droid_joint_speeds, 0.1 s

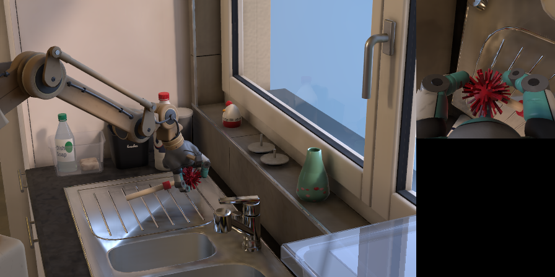R joints 16 69 125 -8 70 -139, 785 -241 110, 30 -22 -93, -51 78 -35, 57, tips 0 -38 119, 35 20 119, -33 19 119. Torso joints 288. Camera -822 -1145 907, 83 44 -35, 46 -89 -3

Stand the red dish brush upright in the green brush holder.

[-0.08, -0.43, -0.07, -0.76, -0.20, 0.70, 0.68, 0.000, 0.000, 0.000, 0.000, 0.000, 0.000, 0.000, 0.000, 0.000, 0.000]
